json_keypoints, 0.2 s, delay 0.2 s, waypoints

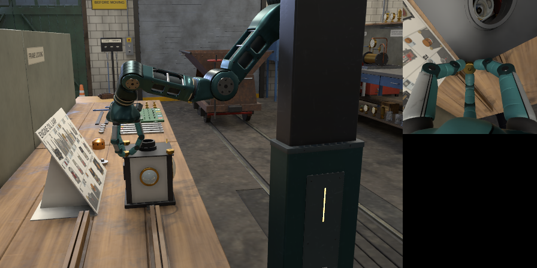R 116 508 185, -1 0 -100, -93 -37 1, 19, tips 0 -18 151, 15 9 151, -16 9 151. Base. Camera -1081 607 517, 94 -27 -23, -28 -96 -1
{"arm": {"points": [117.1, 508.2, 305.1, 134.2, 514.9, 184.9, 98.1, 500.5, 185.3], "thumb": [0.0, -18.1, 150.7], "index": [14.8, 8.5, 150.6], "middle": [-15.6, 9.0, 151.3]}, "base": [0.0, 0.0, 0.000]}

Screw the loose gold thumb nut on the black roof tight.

{"arm": {"points": [117.5, 508.6, 306.6, 126.9, 501.9, 186.5, 106.1, 514.4, 186.7], "thumb": [0.0, -6.5, 145.0], "index": [0.8, 0.6, 142.8], "middle": [1.2, -0.9, 141.5]}}
